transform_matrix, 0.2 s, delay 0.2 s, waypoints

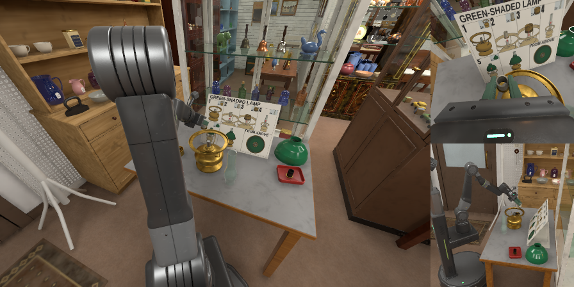R 577 -225 227, 42 -64 -64, -84 -55 -1, 25. Camera -89 -31 643, 73 -28 -62, -36 -93 0
matrix: 0.345 -0.837 0.424 0.577 -0.540 -0.547 -0.640 -0.225 0.767 -0.009 -0.641 0.227; gripper: 0.025

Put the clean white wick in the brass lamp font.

matrix: 0.364 -0.825 0.433 0.522 -0.534 -0.566 -0.628 -0.226 0.763 -0.003 -0.646 0.220; gripper: 0.015
